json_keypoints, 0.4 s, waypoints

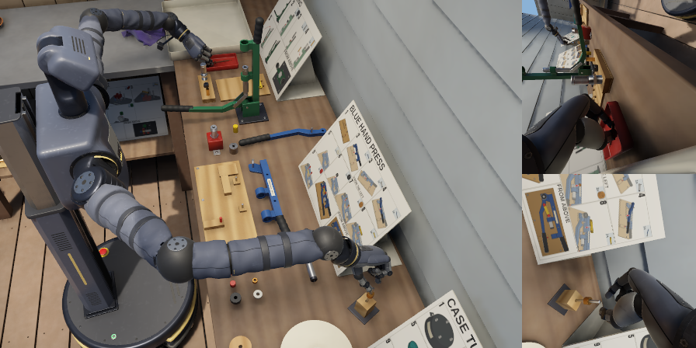R 654 -605 142, 18 -46 -87, 93 37 0, 8, tips 15 30 124, 16 63 125, 6 44 74, -9 40 66, -21 39 59. L 529 554 20, 70 2 -71, -2 100 0, 0, tips 15 -38 124, 16 -55 126, 6 -44 65, -10 -42 57, -22 -42 52. Base. Camera 217 -1043 1172, 21 62 -75, 95 -31 1
{"right": {"points": [632.7, -549.2, 246.2, 641.4, -610.1, 142.2, 667.5, -599.7, 142.1], "thumb": [14.8, 30.3, 124.4], "index": [15.5, 63.2, 125.3], "middle": [6.4, 43.6, 74.3], "ring": [-9.5, 40.2, 65.8], "little": [-21.3, 39.1, 59.3]}, "left": {"points": [444.9, 552.2, 104.7, 529.2, 564.2, 19.5, 529.7, 544.2, 19.5], "thumb": [14.9, -38.0, 124.3], "index": [16.1, -55.3, 125.5], "middle": [6.2, -44.3, 64.6], "ring": [-10.4, -42.2, 57.4], "little": [-21.9, -41.7, 52.1]}, "base": [0.0, 0.0, 0.000]}

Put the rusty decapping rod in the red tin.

{"right": {"points": [632.7, -551.0, 247.6, 641.5, -610.5, 142.8, 667.6, -600.0, 142.8], "thumb": [15.0, 30.3, 124.9], "index": [15.5, 62.6, 125.0], "middle": [6.3, 43.6, 74.3], "ring": [-9.6, 40.5, 65.3], "little": [-21.1, 39.3, 59.8]}, "left": {"points": [444.5, 551.8, 105.3, 528.8, 565.9, 20.1, 529.4, 541.7, 20.1], "thumb": [14.8, -32.7, 124.3], "index": [15.2, -61.2, 125.5], "middle": [6.1, -44.2, 64.4], "ring": [-9.7, -40.9, 57.7], "little": [-21.5, -41.7, 52.0]}}
